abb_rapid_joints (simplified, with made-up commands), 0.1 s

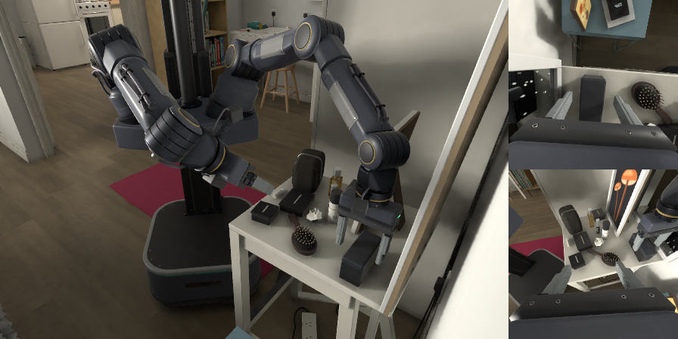R joints -23 81 -3 32 30 86 73, 544 173 826, -43 59 -68, 81 58 0, 84. L joints 19 65 -3 48 -12 58 119, 635 390 695, 7 -8 -99, -71 -70 0, 78. Torso joints 419. Camera 1126 122 1190, -86 8 -50, 10 99 -1
T_ROB_R: MoveAbsJ [-22.5,81.3,-3.0,32.0,30.4,85.8,73.3], v10, fine, tool0;
T_ROB_R: g_MoveTo 84.0;
T_ROB_L: MoveAbsJ [19.3,65.1,-3.2,47.5,-12.1,58.4,119.0], v10, fine, tool0;
T_ROB_L: g_MoveTo 78.0;
Set_torso [418.9];

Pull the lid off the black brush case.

T_ROB_L: MoveAbsJ [19.5,65.8,-3.3,47.1,-12.0,58.2,118.8], v50, fine, tool0;
T_ROB_L: g_MoveTo 38.0;
